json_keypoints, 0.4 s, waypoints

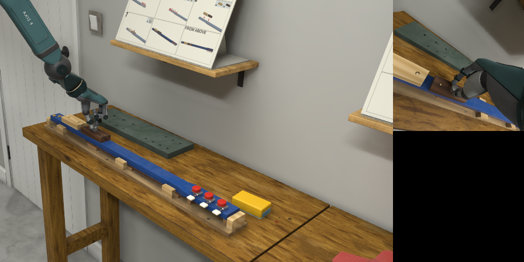R 144 517 961, -3 0 -100, 23 97 -1, 0, tips 6 36 124, 24 56 125, 7 45 69. Base. Camera 1329 -258 1547, -63 67 -39, 71 70 5
{"arm": {"points": [147.1, 516.9, 1080.7, 141.4, 507.2, 960.9, 145.9, 526.7, 960.7], "thumb": [6.1, 36.3, 124.4], "index": [24.4, 56.3, 125.3], "middle": [6.9, 45.2, 69.4]}, "base": [0.0, 0.0, 0.000]}

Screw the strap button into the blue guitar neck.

{"arm": {"points": [146.9, 516.8, 1080.5, 141.3, 507.1, 960.6, 145.8, 526.6, 960.5], "thumb": [18.2, 45.0, 120.6], "index": [18.1, 49.4, 121.3], "middle": [6.9, 45.1, 69.4]}, "base": [0.4, 0.0, 0.000]}
